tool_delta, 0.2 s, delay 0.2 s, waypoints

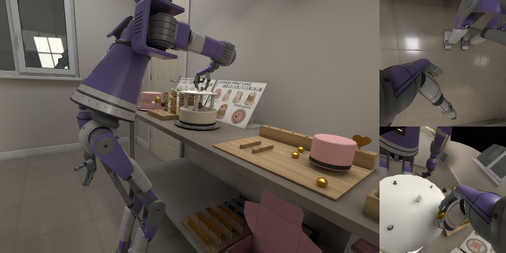R 77 63 1254, -1 100 0, -99 -1 12, 28, tips 15 25 124, 24 68 126, 6 69 125, -10 40 66. L -541 545 980, -22 40 -89, -25 -90 -35, 96, tips 15 12 123, 21 -106 124, 4 -106 125, -13 -107 122. Base. Camera 1079, 1 24 97, 100 -6 0

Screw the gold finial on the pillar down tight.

R500500501501500501474t502523494i499486497m499488496r500500497 L500501500500500500500 B500500500
